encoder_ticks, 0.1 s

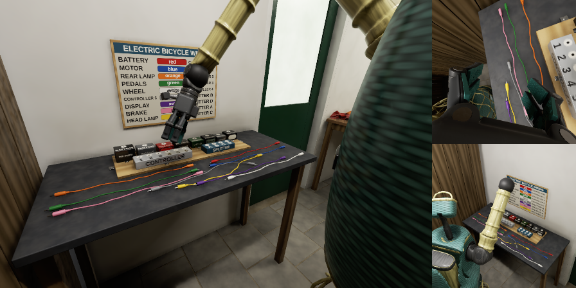R joints 141 11 17 115 24 -25 -50, 671 -31 178, 3 49 -87, 58 -72 -39, 89. Torso joints 655. Base. Camera 194 378 408, 54 -75 -37, -80 -59 3
3655,2168,2246,3358,2324,1759,1476,89,655,0,0,2048

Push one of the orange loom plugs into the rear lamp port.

3663,2100,2206,3322,2283,1682,1514,56,656,0,0,2048
